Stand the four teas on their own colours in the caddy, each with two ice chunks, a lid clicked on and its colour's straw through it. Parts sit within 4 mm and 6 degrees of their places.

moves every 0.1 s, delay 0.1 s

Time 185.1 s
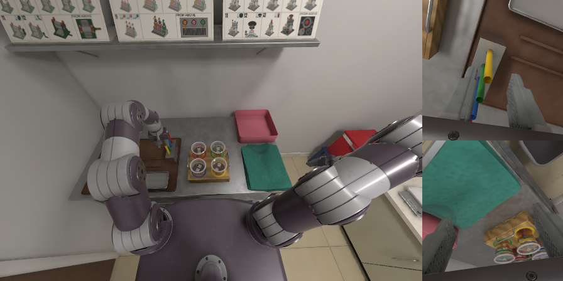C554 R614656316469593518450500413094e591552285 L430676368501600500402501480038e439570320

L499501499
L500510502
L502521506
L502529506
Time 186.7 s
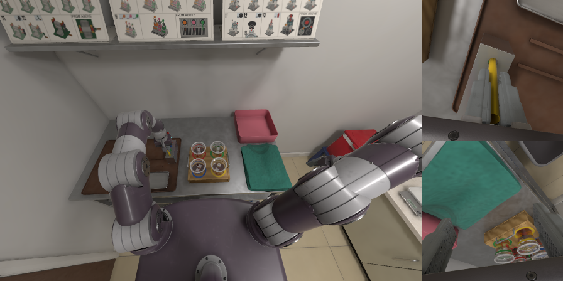C554 R614657316469593518450500413094e591552285 L430694371500600500402500480011e438584327

L499487499
L499473499
L499461499
L500456498
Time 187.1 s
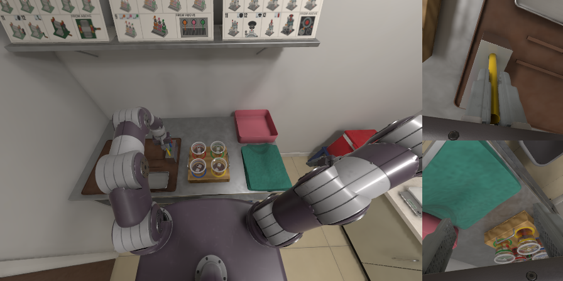C554 R614657316469593518450500413094e591552284 L430687371500600500402500480011e439580325

L500454499
L502454499
L512458495
L524463492
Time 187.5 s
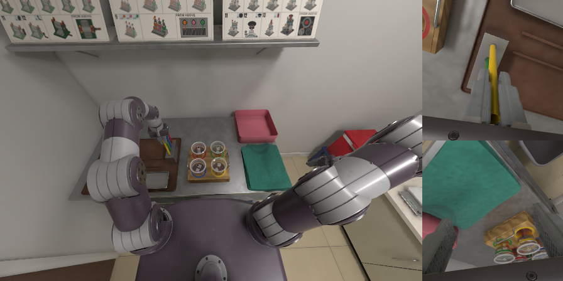C554 R614656316469593518450500413094e591552285 L431668371500600501402500480011e440567319

L536468488
L543472485
L547477484
L550482484
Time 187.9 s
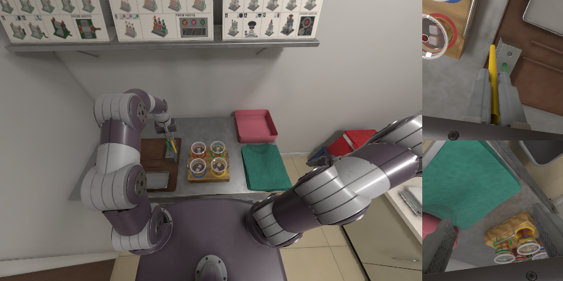C554 R614657316469593518450500413094e591552285 L447656366500600501402500480011e448557311

L552489483
L552495483
L552498483
L553498483
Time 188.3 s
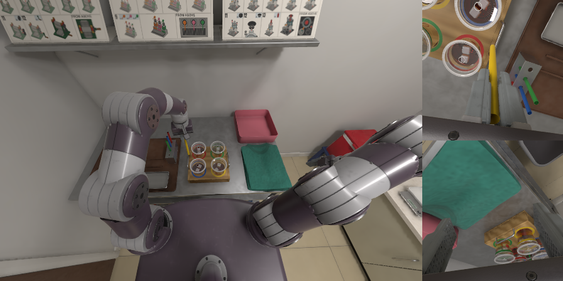C554 R614657316469593518450500413094e591552285 L469652359499600500402499480011e458552305

L553499482
L553500482
L553500482
L552500483
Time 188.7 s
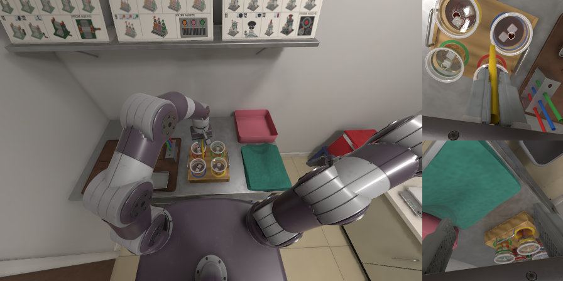C554 R614657316469593518450500413094e590552285 L492652352499600500402499480011e468551302

L547500484
L538502487
L524509491
L511515496
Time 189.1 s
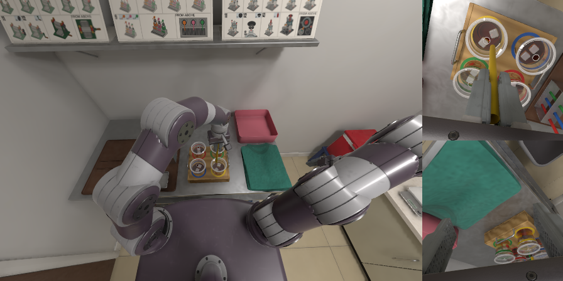C554 R614657316469593518450500413094e590552285 L510653346499600500402499480011e478553300

L503512498
hold
hold
hold
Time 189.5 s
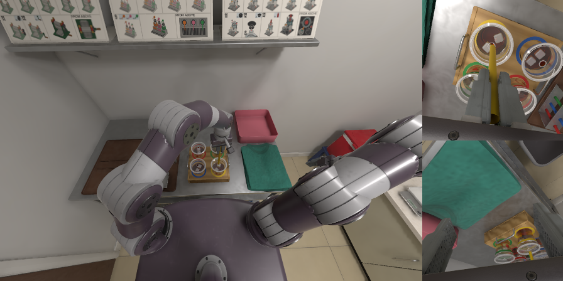C554 R614657316469593518450500413094e590552285 L512657345500600500402500480011e480556301

hold
L500500499
L501503500
L500510500
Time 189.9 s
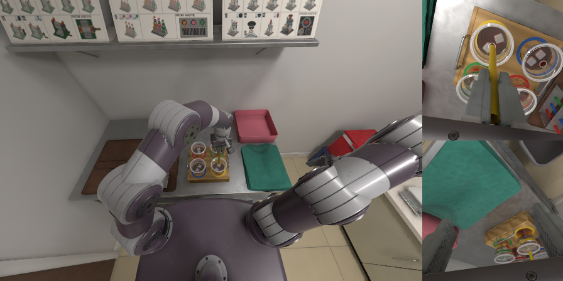C554 R614657316469593518450500413094e590552285 L512657346500600500402500480011e480556301

L499518500
L499529499
L499537499
L499541499
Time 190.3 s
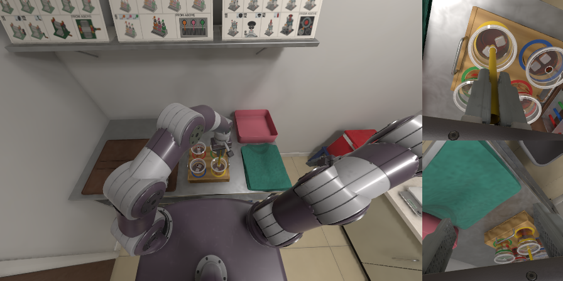C554 R614657316469593518450500413094e590552285 L512667346500600499402499480011e483560304

Re501500500 L499542499e508529511
L499541499
L498539499
L499530499
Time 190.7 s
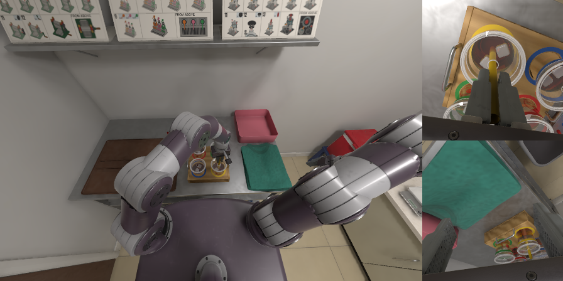C554 R614656316469593518450500413094e590551285 L512685346499600499402499480011e486572310

L499520499
L499510498
hold
L499500499
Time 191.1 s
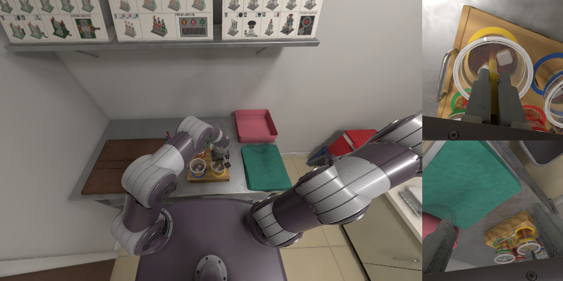C554 R614656316469593518450500413094e590551285 L512692346500600500402500480011e488578312

hold
L499500499500500500527
hold
hold
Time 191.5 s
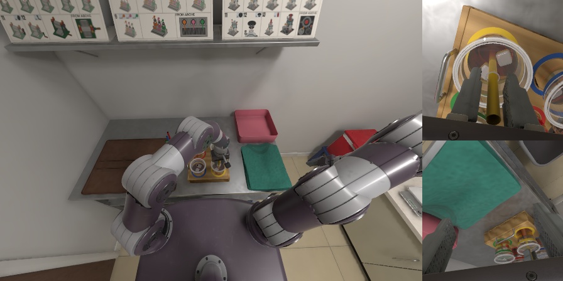C554 R614656316469593518450500413094e590551285 L512692346499600500402499480038e488578312

hold
L499497499
L499487499
L499474499
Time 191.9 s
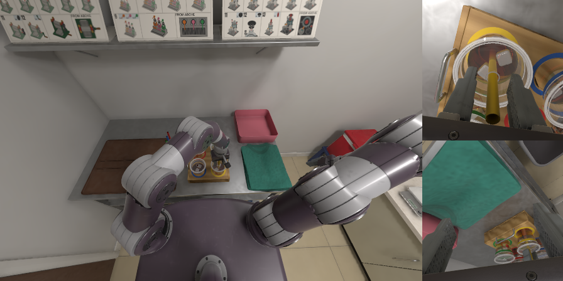C554 R614656316469593518450500413094e590551285 L512692346500600500402499480038e488578312

L499464499
L498460499
L491468501500500500500
L483479505
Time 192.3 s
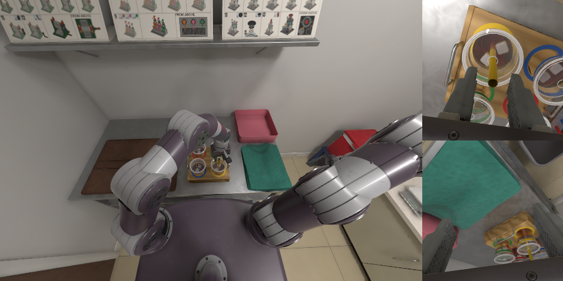C554 R614656316469593518450500413094e590551285 L511677346500600500402500480038e485569308

L470491511501500501500
L459498516
L452501518501501500500
L449501519502501500500
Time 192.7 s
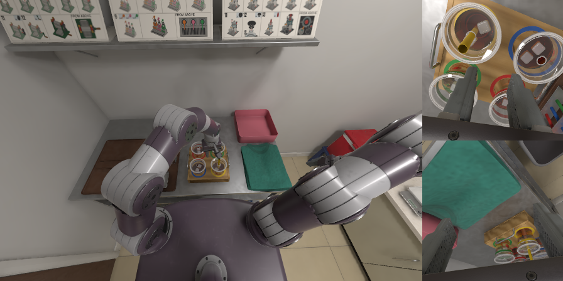C554 R614656316468593518450500413094e590551285 L498674351500600501402500480038e478565309

L448501519502500501500
L449501519
L449501519502500501500
L448501519
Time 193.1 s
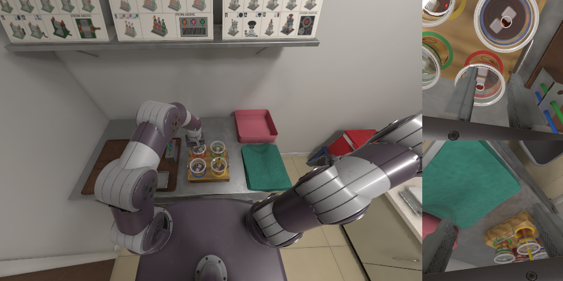C554 R614656316469593518450500413094e591551285 L477675360500600503402501481038e467565313

L448501519502501502500
L448501520502501502500
L448501520502500501500
L448501519502500501500
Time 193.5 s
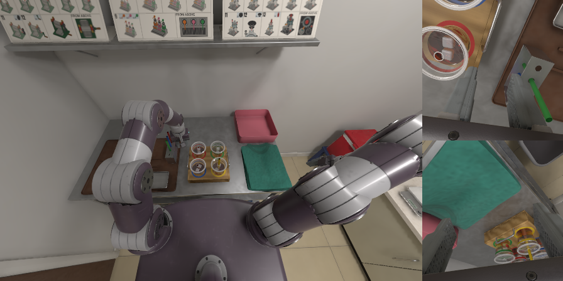C554 R614656316469593518450500413094e591551285 L456675369499600505402500482038e455567318

L449501519502500501500
L452501517502500501500
L462500514502500501500
L472500510
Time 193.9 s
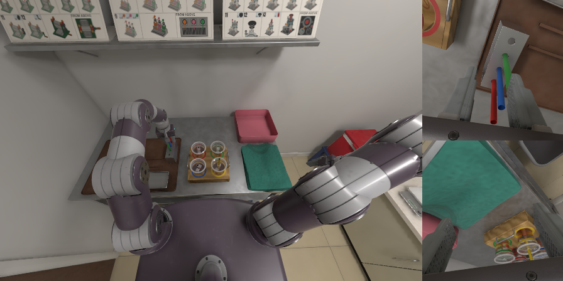C554 R614656316469593518450500413094e591551285 L436676376499600507402501482038e444571321

L485500505
L495500501501500501500
hold
hold
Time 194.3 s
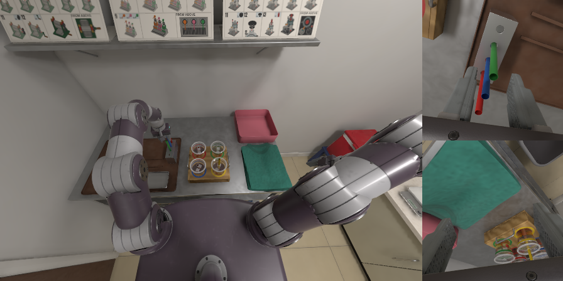C554 R614656316469593518450500413094e591551285 L431676379499600508402500482038e440573323

L499510499
L498521500
L497530501
L498532501
